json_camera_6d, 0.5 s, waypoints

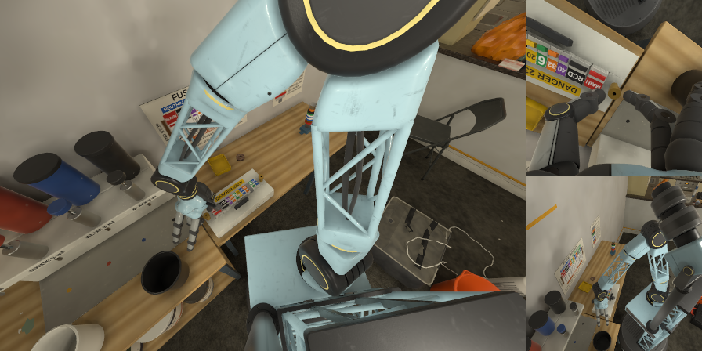R -224 147 676, 0 55 83, -41 76 -50, 30, tips 0 -28 176, 30 125 157, 0 26 178, -30 125 157. Camera 757, 0 -55 -83
{"arm": {"position": [-0.224, 0.147, 0.676], "rotation": [0.911, 0.341, -0.230, -0.411, 0.760, -0.503], "gripper": 0.030, "thumb": [0.000, -0.028, 0.176], "index": [0.030, 0.125, 0.157], "middle": [0.000, 0.026, 0.178], "ring": [-0.030, 0.125, 0.157]}}

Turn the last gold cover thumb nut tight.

{"arm": {"position": [-0.225, 0.148, 0.679], "rotation": [0.886, -0.388, 0.255, 0.464, 0.738, -0.490], "gripper": 0.031, "thumb": [0.000, -0.027, 0.176], "index": [0.030, 0.124, 0.158], "middle": [0.000, 0.025, 0.178], "ring": [-0.030, 0.124, 0.158]}}
